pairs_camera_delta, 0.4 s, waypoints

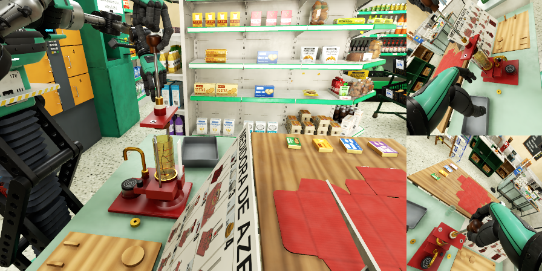R -118 -219 544, 2 91 42, 99 5 -15, 19, tips 16 29 124, 23 62 125, 6 63 125, -10 43 56, -22 42 51. L -183 -143 801, 2 91 41, -51 -35 79, 73, tips 15 -3 124, 24 -91 126, 7 -91 125, -10 -40 66, -21 -39 59. Camera 1255, -1 -91 -41

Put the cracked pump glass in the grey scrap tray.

R: position x=-3 y=-14 z=-16 rotation rx=+0.0 ry=+0.0 rz=+0.1 grip=-15 thumb thumb_x=+0 thumb_y=+10 thumb_z=-3 index index_x=-1 index_y=-6 index_z=-1 middle middle_x=-1 middle_y=-6 middle_z=-2 ring ring_x=+0 ring_y=+0 ring_z=+0 little little_x=+1 little_y=-1 little_z=+0 | L: position x=+0 y=+0 z=+0 grip=+1 thumb thumb_x=+0 thumb_y=+0 thumb_z=+0 index index_x=+0 index_y=+0 index_z=+0 middle middle_x=+0 middle_y=+0 middle_z=+0 little little_x=+1 little_y=+0 little_z=-1
